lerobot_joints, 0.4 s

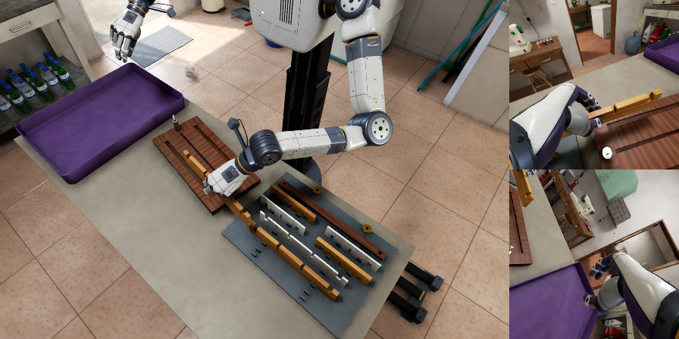R joints 43 98 -57 131 39 -26 31, 485 -365 286, 45 -15 -88, 79 53 31, 37, tips 15 21 124, 24 72 125, 6 73 125, -10 40 66, -21 39 60. L joints 31 37 -34 96 53 -57 33, 598 151 138, -5 -47 -88, -99 11 0, 7, tips 15 -35 124, 24 -57 125, 7 -58 125, -10 -43 56, -22 -42 51. Torso joints 844. Base. Camera 907 588 905, -44 -40 -80, -66 75 -1
{"right_j1.pos": 42.8, "right_j2.pos": 98.1, "right_j3.pos": -57.4, "right_j4.pos": 130.6, "right_j5.pos": 38.8, "right_j6.pos": -25.8, "right_j7.pos": 30.5, "right_grip.pos": 38, "right_thumb_x.pos": 14.7, "right_thumb_y.pos": 20.9, "right_thumb_z.pos": 124.2, "right_index_x.pos": 23.7, "right_index_y.pos": 72.5, "right_index_z.pos": 125.2, "right_middle_x.pos": 6.0, "right_middle_y.pos": 73.2, "right_middle_z.pos": 125.0, "right_ring_x.pos": -9.9, "right_ring_y.pos": 40.1, "right_ring_z.pos": 66.1, "right_little_x.pos": -21.4, "right_little_y.pos": 39.4, "right_little_z.pos": 59.6, "left_j1.pos": 31.0, "left_j2.pos": 36.7, "left_j3.pos": -34.5, "left_j4.pos": 95.6, "left_j5.pos": 52.8, "left_j6.pos": -56.7, "left_j7.pos": 33.1, "left_grip.pos": 7, "left_thumb_x.pos": 15.4, "left_thumb_y.pos": -35.3, "left_thumb_z.pos": 123.9, "left_index_x.pos": 23.8, "left_index_y.pos": -57.2, "left_index_z.pos": 125.3, "left_middle_x.pos": 6.7, "left_middle_y.pos": -57.6, "left_middle_z.pos": 125.3, "left_ring_x.pos": -10.4, "left_ring_y.pos": -43.3, "left_ring_z.pos": 55.6, "left_little_x.pos": -22.0, "left_little_y.pos": -41.7, "left_little_z.pos": 50.8, "t1.pos": 843.6, "forward.pos": 0.0, "left.pos": 0.0, "turn_left.pos": 0.0}

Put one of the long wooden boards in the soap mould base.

{"right_j1.pos": 42.8, "right_j2.pos": 98.2, "right_j3.pos": -57.4, "right_j4.pos": 130.6, "right_j5.pos": 38.7, "right_j6.pos": -25.6, "right_j7.pos": 30.6, "right_grip.pos": 39, "right_thumb_x.pos": 14.5, "right_thumb_y.pos": 20.7, "right_thumb_z.pos": 124.3, "right_index_x.pos": 23.6, "right_index_y.pos": 72.6, "right_index_z.pos": 125.2, "right_middle_x.pos": 6.0, "right_middle_y.pos": 72.5, "right_middle_z.pos": 125.2, "right_ring_x.pos": -9.9, "right_ring_y.pos": 40.2, "right_ring_z.pos": 66.4, "right_little_x.pos": -20.8, "right_little_y.pos": 39.4, "right_little_z.pos": 58.9, "left_j1.pos": 31.6, "left_j2.pos": 25.7, "left_j3.pos": -40.2, "left_j4.pos": 97.6, "left_j5.pos": 39.4, "left_j6.pos": -59.7, "left_j7.pos": 42.4, "left_grip.pos": 0, "left_thumb_x.pos": 17.2, "left_thumb_y.pos": -51.3, "left_thumb_z.pos": 118.4, "left_index_x.pos": 22.2, "left_index_y.pos": -49.3, "left_index_z.pos": 122.3, "left_middle_x.pos": 6.2, "left_middle_y.pos": -49.8, "left_middle_z.pos": 121.2, "left_ring_x.pos": -10.7, "left_ring_y.pos": -43.6, "left_ring_z.pos": 55.4, "left_little_x.pos": -21.6, "left_little_y.pos": -41.7, "left_little_z.pos": 50.7, "t1.pos": 843.6, "forward.pos": 0.0, "left.pos": 0.0, "turn_left.pos": 0.0}
